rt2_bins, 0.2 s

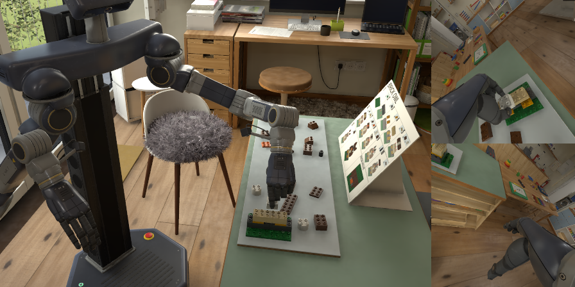R 335 -330 894, 0 0 -100, 100 1 0, 96, tips 15 -12 123, 21 106 124, 4 106 125, -13 107 122, -28 104 102. L 604 110 860, -1 1 -100, -54 84 1, 15, tips 15 -25 124, 15 -66 125, 7 -45 63, -10 -43 56, -22 -42 51. Base. Camera 1083 -692 1601, -56 65 -51, 76 65 0

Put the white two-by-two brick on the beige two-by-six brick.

0 128 128 128 128 128 128 0 128 128 128 128 128 128 128 128 128 128 128 128 128 128 128 131 119 123 128 128 124 254 128 128 128 128 128 128 128 128 128 128 128 128 128 128 128 128 128 128
